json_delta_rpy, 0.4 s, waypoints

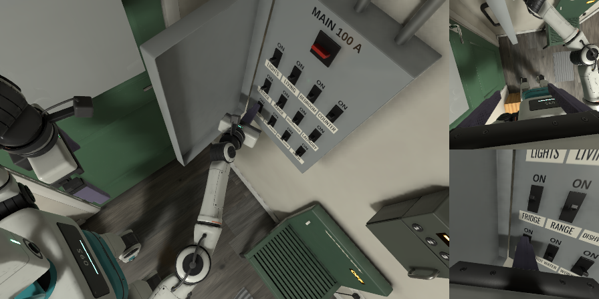R 813 107 1152, 87 36 -33, 38 -92 0, 0. L 285 107 1388, 0 0 -100, 0 -100 0, 128. Camera 396 -178 1906, 28 27 -92, 79 -61 6

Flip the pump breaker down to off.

{"right": {"position": {"x": -9.5, "y": -2.9, "z": -10.6}}, "left": {"position": {"x": 0.3, "y": 0.4, "z": -0.1}}}
